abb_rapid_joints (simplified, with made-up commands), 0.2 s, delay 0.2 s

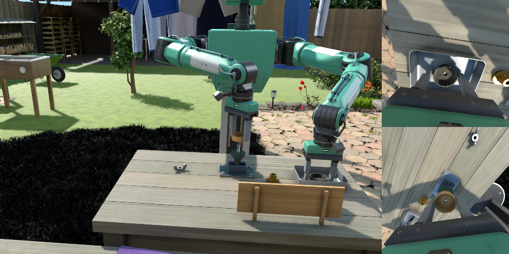R joints 95 8 -101 64 99 -83 -80, 706 -2 142, 0 0 -100, -72 -69 0, 53. L joints 88 30 -109 63 98 -72 32, 740 263 20, -1 0 -100, 0 -100 0, 67. Torso joints 645. Camera 1743 -40 508, -94 -12 -31, -13 99 1
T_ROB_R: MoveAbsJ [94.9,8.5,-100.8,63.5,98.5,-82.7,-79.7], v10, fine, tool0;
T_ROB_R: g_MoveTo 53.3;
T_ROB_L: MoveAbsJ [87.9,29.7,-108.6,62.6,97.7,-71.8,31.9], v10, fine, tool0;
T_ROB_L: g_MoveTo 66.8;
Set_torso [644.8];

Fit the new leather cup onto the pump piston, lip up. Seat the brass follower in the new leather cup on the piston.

T_ROB_R: MoveAbsJ [94.3,8.6,-100.9,63.7,98.1,-82.2,-79.6], v30, fine, tool0;
T_ROB_R: g_MoveTo 47.9;
